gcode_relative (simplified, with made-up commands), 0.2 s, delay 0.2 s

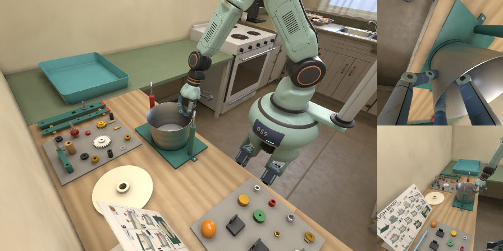R 330 -311 114, 27 1 -96, 96 0 27, 0, tips 0 -11 143, 7 1 146, -1 2 144. Base. Camera 838 217 661, -55 -53 -64, -74 67 7

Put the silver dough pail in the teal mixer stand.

G91 G1 X-0.7 Y-0.4 Z-5.2 A0.4 B-0.1 C0.0 S46.6
